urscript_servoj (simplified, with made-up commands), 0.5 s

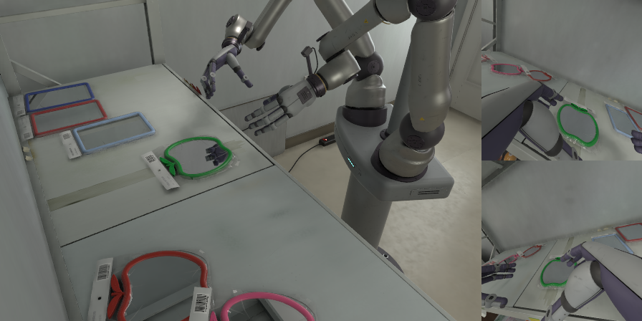R joints -1 29 114 -101 -41 107, 524 -18 135, -28 77 -57, 92 38 6, 106, tips 17 -12 135, 28 115 137, 6 115 138, -18 116 134. L joints -38 15 134 76 -60 12, 454 138 134, 74 -34 -58, -45 -89 -6, 106, tips 17 13 136, 28 -115 137, 6 -116 138, -18 -116 134. Camera 591 1063 666, -7 -80 -60, -100 9 0
right: servoj([-0.0196, 0.5119, 1.9917, -1.7667, -0.7148, 1.8749])
right: rq_move(0)
right: set_thumb([0.017, -0.012, 0.135])
right: set_index([0.028, 0.115, 0.137])
right: set_middle([0.006, 0.115, 0.138])
right: set_ring([-0.018, 0.116, 0.134])
left: servoj([-0.6554, 0.2556, 2.3436, 1.3180, -1.0507, 0.2100])
left: rq_move(0)
left: set_thumb([0.017, 0.013, 0.136])
left: set_index([0.028, -0.115, 0.137])
left: set_middle([0.006, -0.116, 0.138])
left: set_ring([-0.018, -0.116, 0.134])

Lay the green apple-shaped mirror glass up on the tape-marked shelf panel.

halt
